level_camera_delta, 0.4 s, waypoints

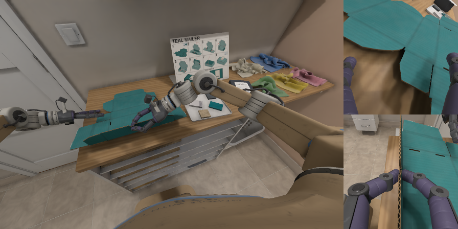R -146 368 255, -83 47 -29, -33 0 94, 0, tips 0 -6 144, 0 6 145. L -368 434 386, 79 35 49, 61 -50 -62, 126, tips 0 75 146, 0 -74 147. Base. Camera 483, 0 76 65, 100 0 0

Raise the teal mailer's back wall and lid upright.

R497470504500501500500t500529480i500457465 L520500506500501500500t500500500i500499500 B500501500
